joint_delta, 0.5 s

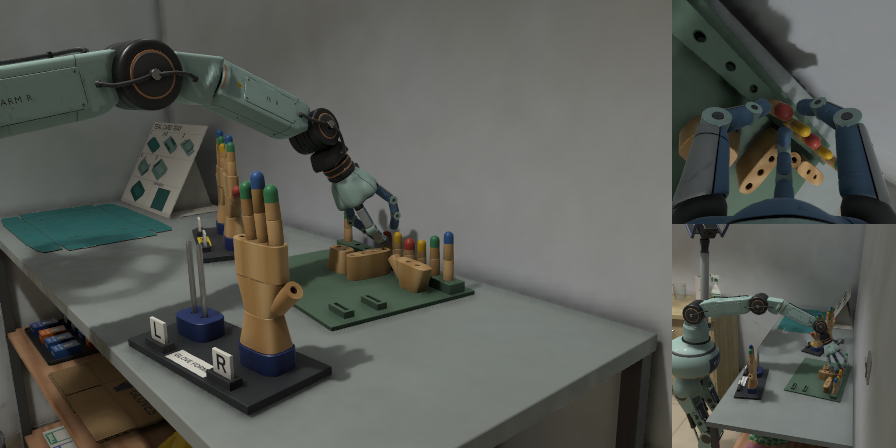R joints -4 68 41 -20 36 94, 821 8 80, 53 -16 -83, 15 -95 28, 35, tips 0 -26 146, 22 13 146, -22 13 147. Torso joints 313. Base. Camera 24 -882 372, 59 78 -22, 79 -61 -3

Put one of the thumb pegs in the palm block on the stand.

R502524464506509491495t500505500i496498500m505497500 B500500500
